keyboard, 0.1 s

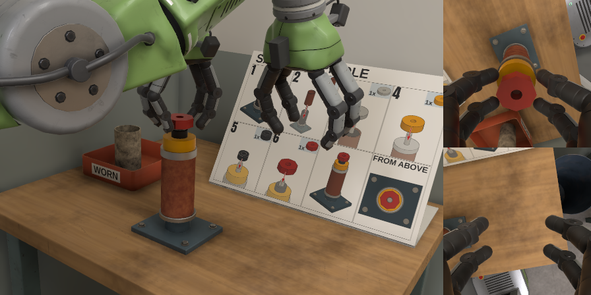R 123 175 615, 21 95 22, 72 0 -70, 60, tips 19 -38 147, 18 38 146, -18 38 146, -18 -38 146. L -56 209 738, -1 100 -1, -84 -1 -53, 39, tips 18 28 146, 18 -28 147, -18 -28 147, -18 27 146. Camera 1268, 2 32 95, 100 -5 0

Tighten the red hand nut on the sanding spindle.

L> q11
